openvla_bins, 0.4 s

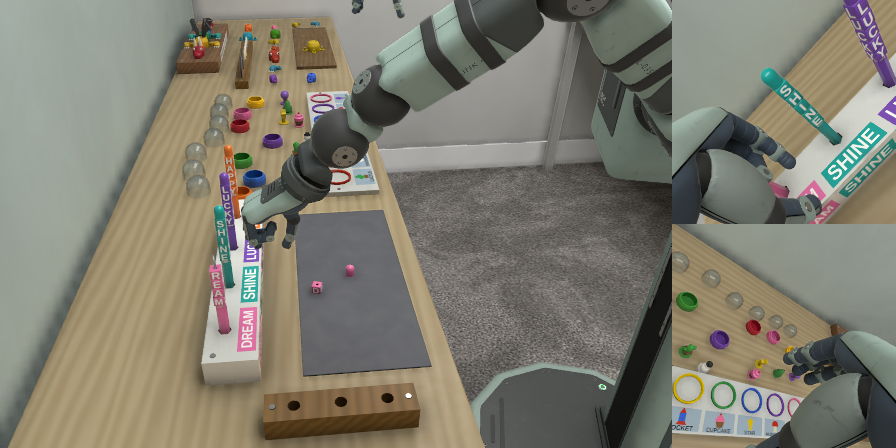R 86 -436 1167, 1 84 54, -89 -24 39, 81, tips 13 -10 103, 18 89 104, 3 90 105, -11 90 102. L -90 25 800, 1 76 66, 100 -1 0, 15, tips 12 -20 104, 13 -59 105, 5 -36 62, -8 -34 56. Base. Camera 600, -1 -84 -54

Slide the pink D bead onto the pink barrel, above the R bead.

128 128 128 128 128 128 255 128 128 128 128 128 128 128 128 128 128 128 128 159 158 183 127 151 143 48 128 128 128 128 128 128 128 128 128 128 128 128 128 128 128
